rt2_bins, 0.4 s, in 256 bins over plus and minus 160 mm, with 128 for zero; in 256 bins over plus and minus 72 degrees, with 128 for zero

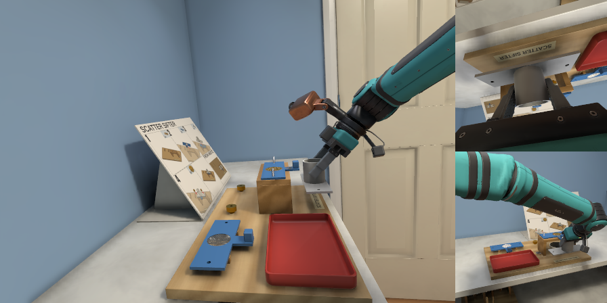R 651 -65 102, 40 55 -73, -80 60 1, 53. Camera 162 400 279, 90 -41 -16, -43 -90 -10

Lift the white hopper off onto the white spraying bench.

0 129 130 107 128 128 128 162
